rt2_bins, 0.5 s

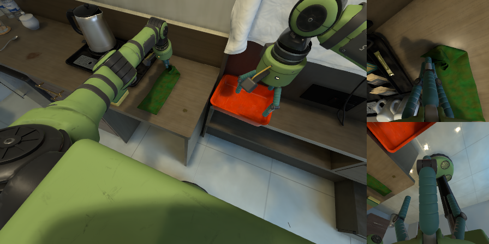R 450 -60 233, 0 0 -100, 0 -100 0, 102. L 671 367 39, 27 7 -96, 3 -100 -6, 4. Camera 110 26 587, 45 19 -87, 40 -92 0

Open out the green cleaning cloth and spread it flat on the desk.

0 128 128 128 128 128 128 0 144 131 129 136 100 123 254
